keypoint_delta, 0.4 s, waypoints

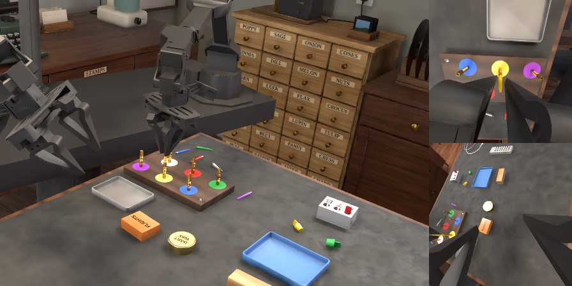R -163 394 748, 64 76 1, -17 15 -97, 66. L -53 509 1034, -1 100 0, -65 0 76, 13. Camera 597, 4 42 90, 100 -10 0

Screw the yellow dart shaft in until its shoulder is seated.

R500500500 L500500500492500489508500511
